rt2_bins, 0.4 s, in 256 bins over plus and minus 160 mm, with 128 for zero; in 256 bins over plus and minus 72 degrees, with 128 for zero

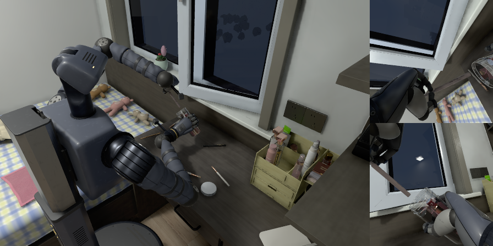R 601 29 128, 86 38 -35, 52 -58 63, 36, tips 15 22 125, 20 81 127, 4 63 125, -12 74 121, -28 82 109. L 572 156 270, 8 63 -78, -98 -8 -17, 0, tips 18 -37 106, 19 -53 108, 7 -45 63, -10 -43 56, -22 -42 51. Base. Camera -226 -704 880, 60 55 -57, 68 -74 0

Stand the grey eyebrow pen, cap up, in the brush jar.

0 128 128 128 128 128 128 200 128 128 128 128 128 128 128 128 128 128 126 127 128 128 128 126 123 123 126 126 130 255 128 128 128 128 128 128 128 128 128 128 128 128 128 128 128 128 128 128
